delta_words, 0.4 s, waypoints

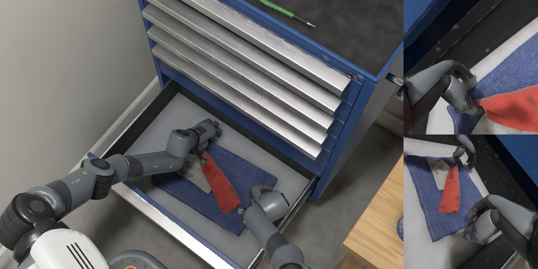R 79 1623 456, -13 96 -25, -2 25 97, 30, tips 16 24 123, 26 70 125, 6 70 125, -15 71 121. L -70 1683 711, 2 100 3, -62 4 -78, 74, tips 16 -2 124, 28 -92 125, 6 -92 125, -17 -92 121. Base. Camera 1879, -5 91 40, 100 6 0

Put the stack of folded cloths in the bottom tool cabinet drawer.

L right 2 up 2 away 4 tipaway 1 tipright 1 open 1t500500500i500500500m500500500r500500500
